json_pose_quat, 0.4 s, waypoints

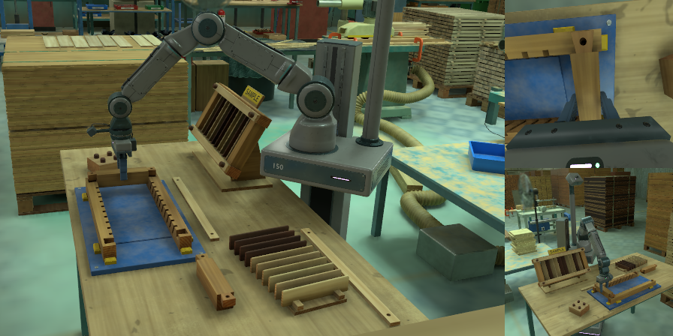R 328 -532 73, 0 0 -100, -70 -71 0, 39. Base. Camera 1730 534 754, -86 -38 -35, -42 91 4
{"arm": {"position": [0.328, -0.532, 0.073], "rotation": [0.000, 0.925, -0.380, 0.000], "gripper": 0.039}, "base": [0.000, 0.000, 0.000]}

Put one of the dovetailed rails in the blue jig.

{"arm": {"position": [0.328, -0.532, 0.063], "gripper": 0.029}}
